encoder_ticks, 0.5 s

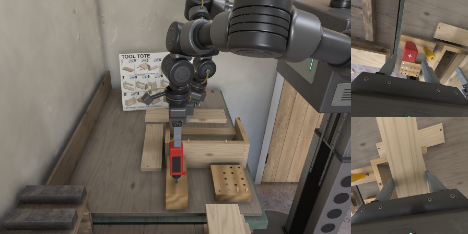R joints 98 10 -114 112 -70 -18 14, 499 -91 194, 30 -1 -95, -5 -100 0, 79. L joints 110 21 -117 97 -68 17 -18, 547 183 276, -1 0 -100, -3 -100 0, 64. Torso joints 838. Base. Camera 585 860 741, -4 -86 -51, -100 4 1
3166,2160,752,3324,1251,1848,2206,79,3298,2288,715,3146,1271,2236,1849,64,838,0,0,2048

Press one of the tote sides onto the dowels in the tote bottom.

3179,1973,738,3350,1237,1859,2418,70,3297,2288,715,3149,1272,2233,1852,64,839,0,0,2048
